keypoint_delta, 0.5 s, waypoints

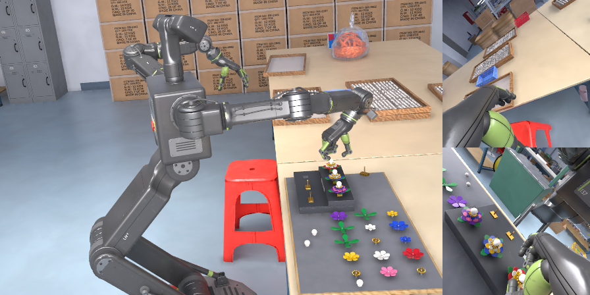R 331 710 1680, 0 100 0, -95 0 -30, 27, tips 16 18 106, 16 76 108, 6 43 74, -10 40 66, -21 39 60. L 1 561 2231, 0 100 0, -98 0 -21, 96, tips 15 12 123, 21 -106 124, 4 -106 125, -13 -107 122, -28 -104 102. Base. Camera 815, -3 35 94, 100 9 0

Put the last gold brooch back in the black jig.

R530500516482500518519500480t499500500i500500500m500500500r500500500l500500500 L500500500500500500500500500 B500500500
